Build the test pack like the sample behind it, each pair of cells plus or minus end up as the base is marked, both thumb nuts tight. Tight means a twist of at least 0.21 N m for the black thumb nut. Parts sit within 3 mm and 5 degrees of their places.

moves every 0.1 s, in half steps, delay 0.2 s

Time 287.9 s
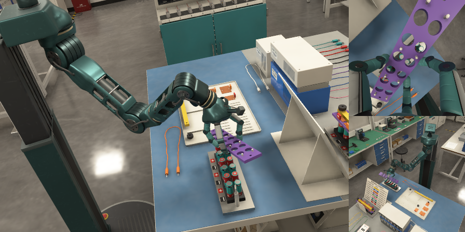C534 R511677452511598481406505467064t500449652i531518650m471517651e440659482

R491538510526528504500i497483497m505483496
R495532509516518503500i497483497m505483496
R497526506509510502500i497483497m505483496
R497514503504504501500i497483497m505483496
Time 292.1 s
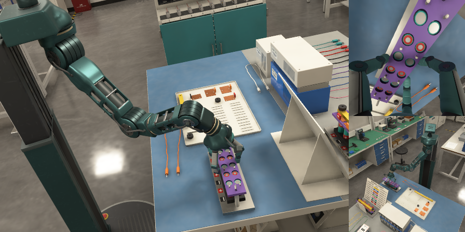C534 R508698454501600501400502490064t500449652i531518650m471517650e436663483

Ri497483497m505483496
Ri497483497m505483496
Ri497483497m505483496
Ri497483497m505483496
Ri497483497m505483496
R500502500t500521496i495491498m507491498
Rt500507499i499496499m501496499
Rt500499500i501500500m499500500
Rt500499500i501501500m499501500
Rt500499500i502501500m498501500
Rt500499500i503501500m498501500
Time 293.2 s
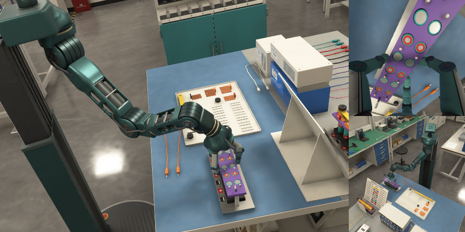C534 R508699454502600501400502490067t500446652i532518650m470517651e435663483

Rt500496500i507504501m493504501
Rt500490500i518510501m481511501
Rt500493501i516509502m480511501
Rt500498501i510506501m489507501
Rt500503500i503501500m497502500
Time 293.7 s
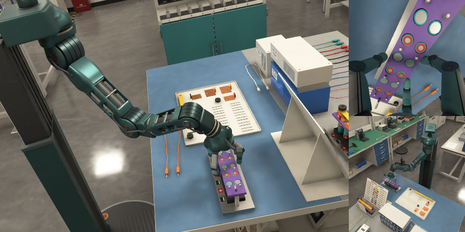C534 R508699454502600501400502490091t500439652i543525652m457525652e435663483

Rt500505500
Rt500505500
Rt500503500
hold
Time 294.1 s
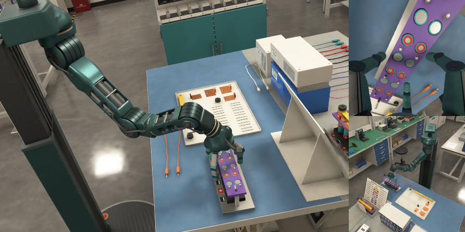C534 R508699454502600501400502490099t500441652i549528652m450529652e435663483

hold
R500484500
R500468500500498500500
R500454503494492500500
R499452507489484503500t500502500i497498500m503498500
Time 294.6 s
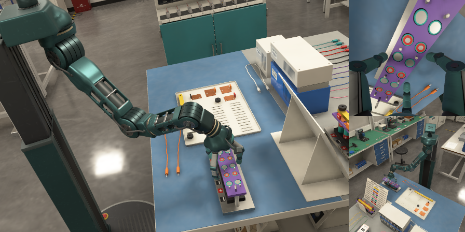C534 R508697454502600501400502490097t500443652i549528652m451529652e436662482

R502460510481472507500t500507500i492495500m508495500
R505476512471460509500t500511500i489494500m511494500
R507488517466452507500t500512500i489494500m511494500
R509492517466450507500t500512500i490494500m510494500
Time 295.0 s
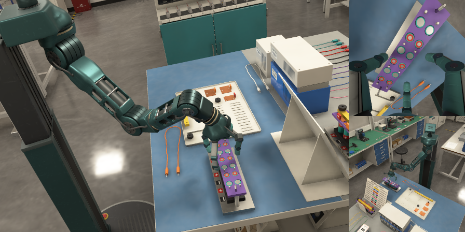C534 R508688455500600490403497475087t500448652i544525652m456526652e440660484

R512492516468448509500t500512500i490494500m510494500
R516492518468448509500t500512500i490494500m510494500
R519494520468448506500t500512500i490494500m510494500
R522496523469448504500t500512500i490494500m510494500
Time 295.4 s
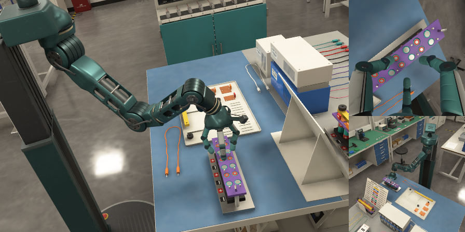C534 R510686458502594467419482444057t500464652i531518652m468518652e441661490

R524494527471448506500t500507500
R526492528471448506500t500506498i493496498m507496498
R527494533472446504500t500502500i499500500m501499500
R529494537472446504500t500501500i498499500m502499500
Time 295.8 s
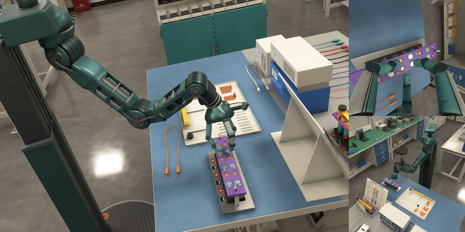C534 R515685462515585449446464424032t500477652i521512652m479512652e442662495

R530494541472446504500t500508497i489494495m511494495
R531494544473448503500t500501501i500500501m501500501
R529496548475446504500t500502499i497498499m503498499
R529496551475446504500t500508496i490494495m510494495
